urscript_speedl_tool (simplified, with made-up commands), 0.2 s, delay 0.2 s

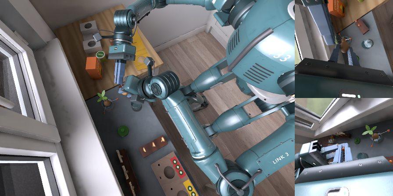R -113 491 272, -13 49 -86, -64 62 45, 7. L -90 523 239, -61 75 24, 75 65 -13, 27. Base. Camera 717, -2 92 38, 100 2 0

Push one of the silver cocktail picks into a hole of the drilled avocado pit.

right: speedl(in_tool([0.001, -0.004, 0.000, -0.34, -0.01, 0.41]), a=5)
right: rq_move(255)
left: speedl(in_tool([0.000, 0.000, 0.000, 0.00, 0.00, 0.00]), a=5)
left: rq_move(255)
set_base([0.000, 0.000, 0.00])
